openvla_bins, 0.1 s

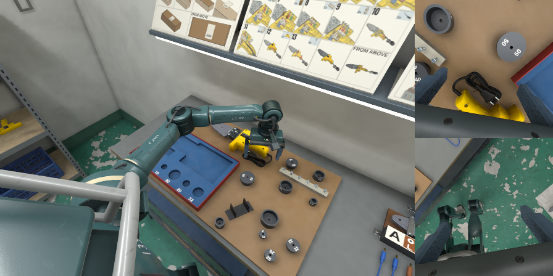R 223 367 191, 4 71 71, 29 67 -68, 110. L 213 68 827, 2 73 68, -99 -9 12, 110. Base. Camera 1561, -4 -71 -71

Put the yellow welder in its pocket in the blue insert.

128 128 128 128 128 128 255 124 126 135 130 124 123 255 128 128 128
